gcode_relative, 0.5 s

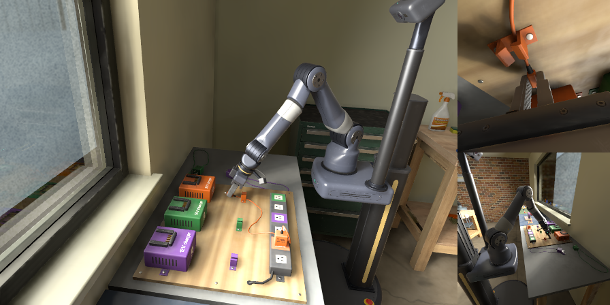R 542 253 36, 41 -3 -91, 9 100 1, 12. Base. Camera 447 1289 693, 10 -91 -41, -99 -13 4

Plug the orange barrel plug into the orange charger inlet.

G91 G1 X12.1 Y1.0 Z2.1 A0.3 B2.1 C-2.2 S0.2
